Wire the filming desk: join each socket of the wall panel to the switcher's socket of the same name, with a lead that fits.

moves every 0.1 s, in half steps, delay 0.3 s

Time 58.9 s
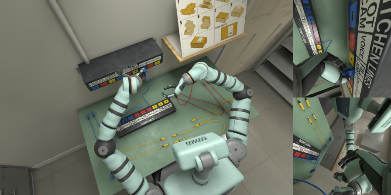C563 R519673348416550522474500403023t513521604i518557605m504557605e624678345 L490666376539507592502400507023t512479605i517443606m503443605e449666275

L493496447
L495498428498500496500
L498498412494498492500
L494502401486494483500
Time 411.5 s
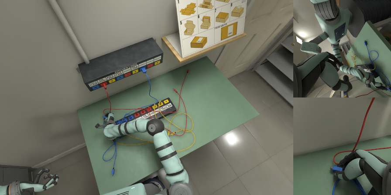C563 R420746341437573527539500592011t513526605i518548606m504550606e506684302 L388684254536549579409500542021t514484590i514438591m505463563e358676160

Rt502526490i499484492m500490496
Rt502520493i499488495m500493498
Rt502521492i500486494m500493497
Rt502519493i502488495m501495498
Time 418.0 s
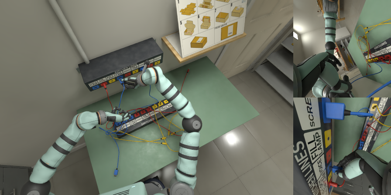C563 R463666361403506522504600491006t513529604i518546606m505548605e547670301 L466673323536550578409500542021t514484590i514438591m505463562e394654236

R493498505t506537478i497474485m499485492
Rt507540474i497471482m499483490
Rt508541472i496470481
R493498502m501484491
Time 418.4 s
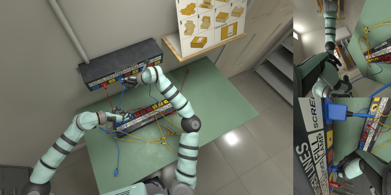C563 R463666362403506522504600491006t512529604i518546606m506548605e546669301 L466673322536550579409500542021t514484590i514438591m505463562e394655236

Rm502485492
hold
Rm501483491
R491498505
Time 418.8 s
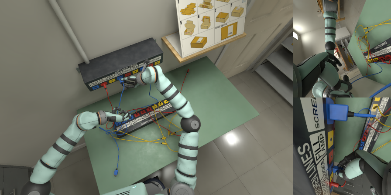C563 R463666362403506522504600491005t512530604i518547606m504549605e545669301 L466673322536550578409500542021t514484590i514438591m505463562e394655236

R488498508
R487498510t508540473m502484492
R486500514
R486500514
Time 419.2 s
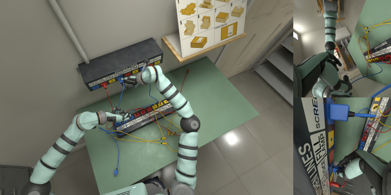C563 R462665362403506522504600491005t512530604i518547606m501548605e544669301 L466673322536550579409500542021t514484590i514438591m505463562e394655236

R484498516
hold
hold
R490500502
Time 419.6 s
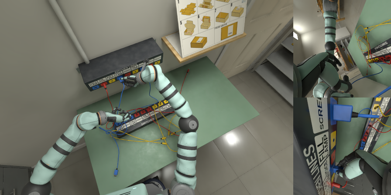C563 R462665364403506522504599491005t511531603i518547606m508549606e542669302 L466673322536550579409500542021t514484590i514438591m505463562e394655236

R494500498
R494498498
R494498498
hold
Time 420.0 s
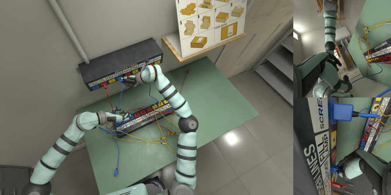C563 R462666363403506522504599491005t512530604i519547606m508549606e543669302 L466673323536550578409500542021t514484590i514438591m505463562e394655236

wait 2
Lt500501503i500497504m500501503
Lt500508510i500489511m500498518
Lt501519514i502479513m499480536
Lt500524510i503478508m499459538
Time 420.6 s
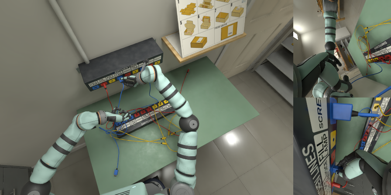C563 R462666363403506523504600491005t512530604i519547606m508549606e544669301 L466673323536550578409500542021t514484590i514438591m505463563e394655236

Lt500519503i504485502m499450525
Lt498510499m500467509
Lt498504499i502498500m500480501
hold
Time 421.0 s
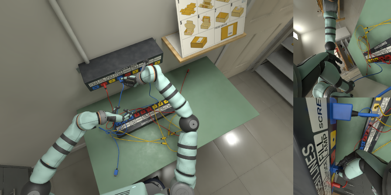C563 R462666363403506523504600491005t512530604i519547606m508549606e544669301 L466673323536550578409500542065t514504604i515415604m503439602e394655236

hold
hold
R498498496500500500500
hold
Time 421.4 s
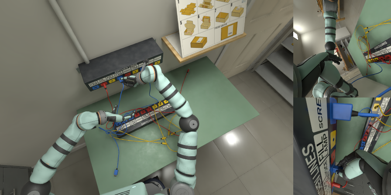C563 R462666363403506523504600491005t512530604i519547606m508549606e544669301 L466673323536550578409500542081t512510603i518411604m503411606e394655236

Rt506540473i496470481m496483491
hold
R498496496
hold
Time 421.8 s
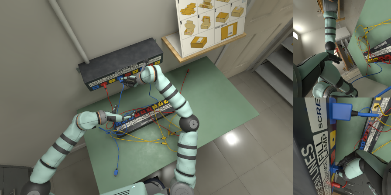C563 R462666363403506523504599491005t513530604i519547606m507549606e544669301 L466673323536550578409500542081t512510603i518411604m503410606e394655236

Rm501482489
hold
Rt507540474i497471482m501483490 Lt501498501m500501500
Rt502521491i498485493m499491496 L496498492494500500500t500489501i500506501m500506499
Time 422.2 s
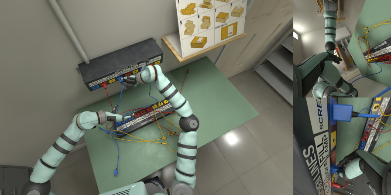C563 R462666363403506523504599491005t511530604i518547606m503549606e544669301 L466673323536550578409500542081t512510603i518411604m503410606e394655236

Rt499500500i499500500m498500500 L495502488487500503500t500484501i500511501m500512500
Rt500499500i501501500m499501500 L490510478473498504500t500488501i500513501m500511500
Rt501499500i502501500m499502500 L483518467458498504500t501492500i500512500m500512500
R502496491t500499500i501502500m500502500 L476526457447498507500t501497499i500511500m500512500
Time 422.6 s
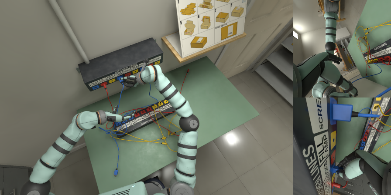C563 R462666364403506523504599491007t511529604i515548606m504550606e544669301 L465674322536554576409501542075t512504604i518417605m503416605e394654236

R509498489t500497499i501502499m500503499 L473534448438496508500t500499498i500511500m500512500
R521498484t500492500i501509499m500507499 L469540440434494510500t500494499i500511500m500512500
R535498474t501493500i500508499m500506499 L467546433433494514500t500490500i500512500m500512500
R546498460497500500500t501496501i500506500m500503500 L465552429433494514500t500489500i500506500m500505500
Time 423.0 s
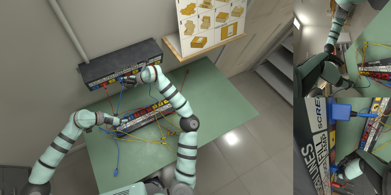C563 R463666362403506523504600491012t511527604i518550606m503552606e546669301 L461681312532581550408513537051t513495605i518431606m503430605e396651235

R553498446494502500500i500501500 L464558428433492517500t500489500i500505500m500505500
R556500437484504500500 L464564428434492520500t500496499i500505499m500503499
R556504430470508501500 L464568428434494520500t501482496i500515496m500510498e504514514
R554512423454512498500m500500499 L465576429435494521500t500497500i500501500m500502500
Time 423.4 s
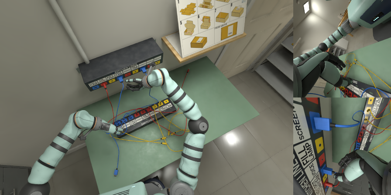C563 R473666355403506524504599489024t512521604i518558605m503558606e559671297 L453694296521598505405519523031t513484605i518441606m503440605e396651234

R551518417442516498500 L470582433435492524500t501489498i500505499m500503499
R547522416435518500500 L473586438441494524500t499505502i500492502m500497501
R543526418432518500500 L479588444449496523500i500495501
R538526420432518500500 L486582454463498519500
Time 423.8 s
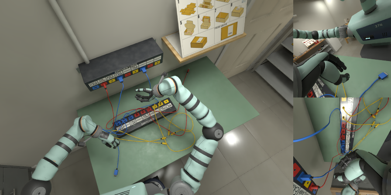C563 R485669339406515530501591458023t512521605i518557605m503557605e574672290 L445710280507590457401512509016t513475604i518448604m503445605e396654237

R535526425432518500500 L491570467478500510500e497546526
R531526429432518500500 L495552478491500505500t500501500m500499500e489540517
R528526435432518500500 L497532487
R525522442435516500500 L498514493
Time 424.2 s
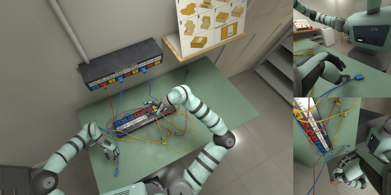C563 R495676322411531533491559420023t512521605i518557605m503557605e584674281 L442728269497574433400501505022t513478605i518443605m503444605e395663243

R520516454440516500500
R514510468453512500500 L500498497500500500500
R508506478469508500500
R503502487483504499500
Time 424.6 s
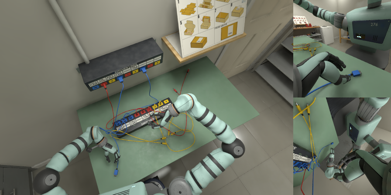C563 R501682310415546526478515404023t512521605i518557605m503557605e592676273 L441733268497573432400500505023t513479605i518443605m503443605e394666244

hold
hold
hold
hold
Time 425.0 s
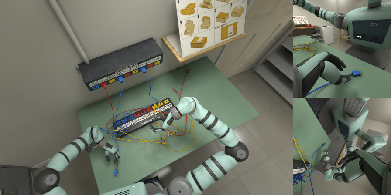C563 R502684307416550522474500403023t512521605i518557605m503557605e593676271 L441733268497573432400500505023t513479605i518443605m503443605e394666244

hold
hold
L501498498
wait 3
Lt500501500i500498500m500501500
Lt500508501i499489502m500508495
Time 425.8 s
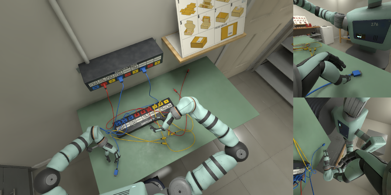C563 R502684307416550522474500403023t512521605i518557605m503557605e593676271 L442733268497573432400500505023t513479605i518443605m503443605e395666244

Lt500520501i497478501m501516480
Lt500528499i496473498m502520465
Lt500525498i496478497m501512468
Li498487497m500505480
Li498495498m501501491
Lm500501495
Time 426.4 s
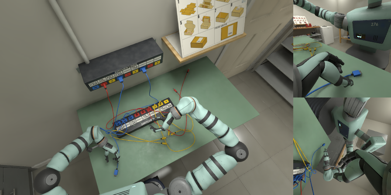C563 R502684307416550522474500403023t512521605i518557605m503557605e593676271 L442733268497573432400500505046t512499606i515420606m504462579e395666244

Lm500500496
Li500499500
Lt500497501i500502501
L501498496t500491500i500511498m500500499
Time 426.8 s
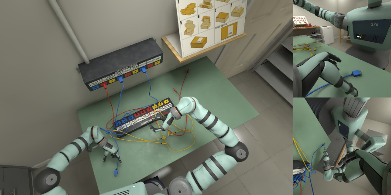C563 R502684307416550522474500403023t512521605i518557605m503557605e593676271 L442733268497573432400500505059t513510603i513412604m505464565e395666244

L504500495500502500500t500487495i500517490
L512502495499508502500t500487490i500516487
L518504494497512500500t500489487i500511489
L519506493497512500500t501490490i501510495
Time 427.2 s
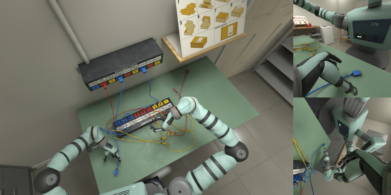C563 R502684307416550522474500403023t512521605i518557605m503557605e593676271 L442734268496573432400500506046t512502604i513423602m505464563e395666244

L521506491497512500500t501489495i501503499
L516504493497510500500t501491498i501505500
L511502493498506499500t500496499
L507500495t500497499i500503500
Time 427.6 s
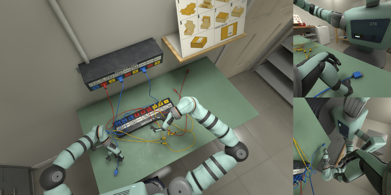C563 R502684307416550522474500403023t512521605i518557605m503557605e593676271 L446735267489571431401500515026t513488591i513436591m505464562e400668247

hold
Lt500503500i500501500
Lt500497499i501507498m500500498
Lt500499500i500501500m501500500
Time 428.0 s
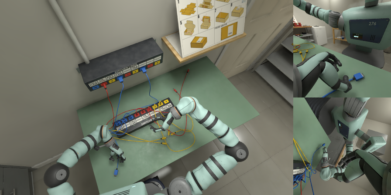C563 R502684307416550522474500403023t512521605i518557605m503557605e593676271 L448736267488571430402500518019t513483590i514439591m505464562e401669248

L498498496t500496499i500504499m500500499
L495498496t500501501i499497501m500500501 B500499500
L494498495 B500498500
L494498495 B500497500
L494496495i500498500 B500496500
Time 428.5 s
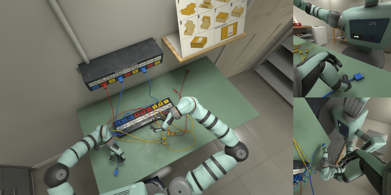C563 R502684307416550522474500403023t512521605i518557605m503557605e593676271 L448736267488571430402500518016t513481590i514442591m505464562e401669248

L492496494i500499500 B500495500
L489498491 B500494500
L486498491 B500493500
L485496493 B499493500
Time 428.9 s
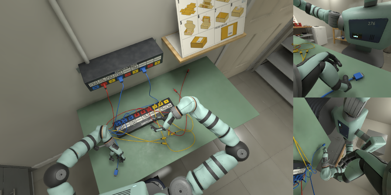C563 R503684308416550522474500403023t512521605i518557605m503557605e595676272 L448736267488571430402500518019t513483591i514439591m505464562e402669249

L484496491 B499492500
L482498487 B500491500
L481498489 B500490500
L481498492 B500489500
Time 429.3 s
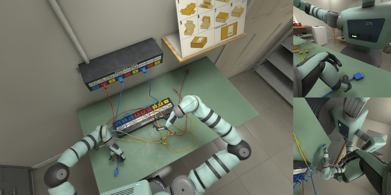C563 R506684309416550522474500403023t512521605i518557605m503557605e598676273 L448736267488571430402500517019t513483591i514439591m505464562e402668248

L481498489 B500488500
L478496486 B499488500
L475496487 B499488500
L475496487 B500487500
